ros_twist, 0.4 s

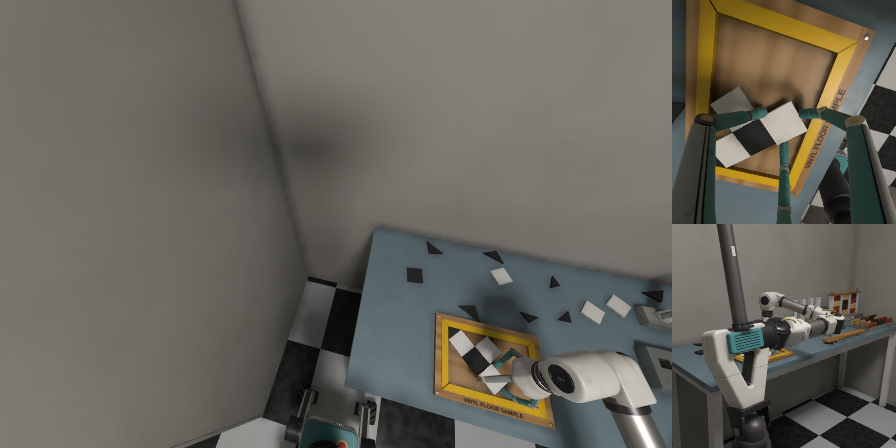R 398 -427 28, 0 1 -100, -97 25 0, 57, tips 0 -36 199, 27 17 199, -32 19 200. Base. Camera 277 6 861, 54 13 -83, 23 -97 -1

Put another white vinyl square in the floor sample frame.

twist: {linear: {x: -0.002, y: 0.004, z: -0.011}, angular: {x: 0.00, y: 0.00, z: 0.00}}
gripper: {position: 0.042}
thumb: {thumb_x: 0.000, thumb_y: 0.000, thumb_z: 0.000}
index: {index_x: 0.000, index_y: 0.000, index_z: 0.000}
middle: {middle_x: 0.000, middle_y: 0.000, middle_z: 0.000}
cmd_vel: {linear: {x: 0.000, y: 0.000}, angular: {z: 0.000}}
